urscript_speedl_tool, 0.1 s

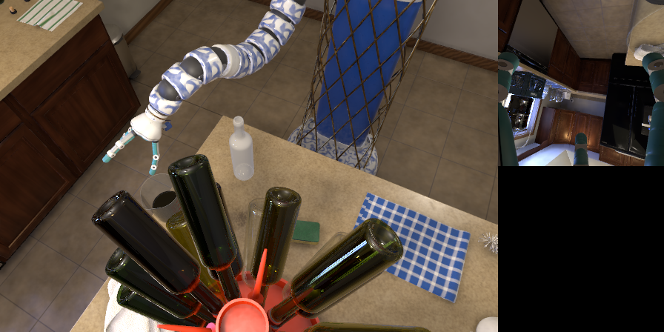R -392 867 563, -63 63 -45, 42 -22 -88, 142, tips 0 -82 147, 71 41 147, -71 41 147. Camera 1102, -4 86 51, 100 4 0

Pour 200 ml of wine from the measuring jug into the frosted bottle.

speedl(in_tool([0.043, 0.079, 0.021, 0.23, 0.50, 0.40]), a=5)
rq_move(0)
set_thumb([0.000, 0.000, 0.000])
set_index([0.000, 0.000, 0.000])
set_middle([0.000, 0.000, 0.000])
